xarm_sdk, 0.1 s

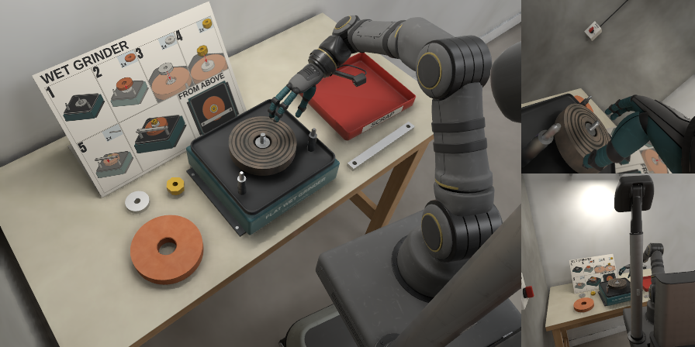R 456 122 164, -13 47 -87, -22 85 49, 69, tips 13 -2 104, 20 81 106, 5 80 105. Base. Camera -126 464 881, 52 -25 -81, -42 -91 2
arm.set_servo_cartesian([455.6, 121.8, 164.0, 150.9, -0.3, -165.2])
arm.set_gripper_position(732)
arm.move_thumb(12.8, -1.7, 104.4)
arm.move_index(20.3, 80.5, 105.6)
arm.move_middle(5.1, 80.1, 105.1)
base.move(0.0, 0.0, 0.0)

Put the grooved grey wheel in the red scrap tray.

arm.set_servo_cartesian([461.8, 130.1, 155.2, 149.9, 0.0, -162.3])
arm.set_gripper_position(731)
arm.move_thumb(12.9, -1.3, 104.5)
arm.move_index(20.2, 80.0, 105.5)
arm.move_middle(5.1, 80.3, 105.1)
base.move(0.0, -0.1, 0.0)
